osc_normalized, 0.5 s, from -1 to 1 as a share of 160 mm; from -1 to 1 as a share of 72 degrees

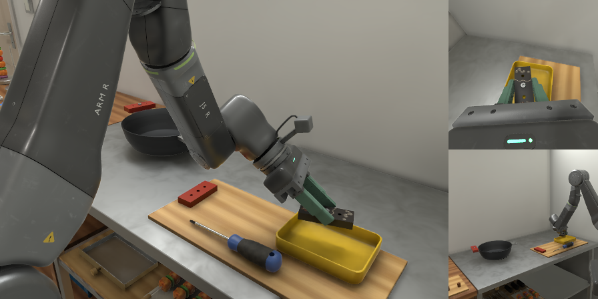R 463 324 946, 72 -24 -65, -31 -95 0, 36. Base. Camera 295 -232 1312, -2 91 -41, 100 3 1

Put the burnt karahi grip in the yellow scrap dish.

[0.034, -0.053, -0.026, 0.000, -0.001, -0.021, 0.52, 0.000, 0.000, 0.000]
